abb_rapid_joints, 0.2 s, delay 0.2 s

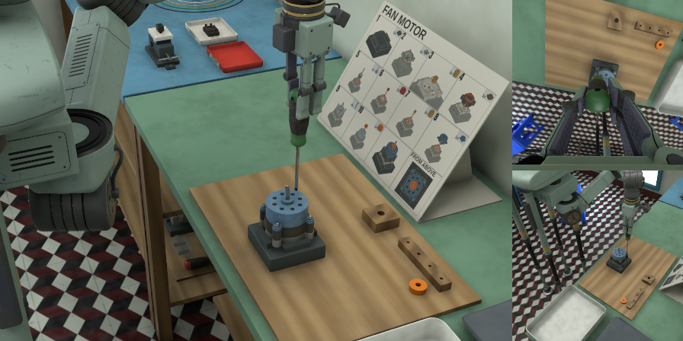R joints -69 119 61 106 52 106 -63, 603 29 282, 0 0 -100, 21 -98 0, 31. Torso joints 601. Base. Camera 122 -944 864, 32 77 -55, 92 -38 0
MoveAbsJ [-69.0,119.0,60.8,106.4,52.5,105.6,-62.7], vmax, fine, tool0;
g_MoveTo 31.0;
Set_torso [600.8];
Set_base [0.0,0.0,0.0];

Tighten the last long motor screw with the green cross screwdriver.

MoveAbsJ [-69.9,119.7,61.2,106.7,51.8,104.8,-114.1], vmax, fine, tool0;
g_MoveTo 22.0;
Set_base [0.1,0.0,0.0];
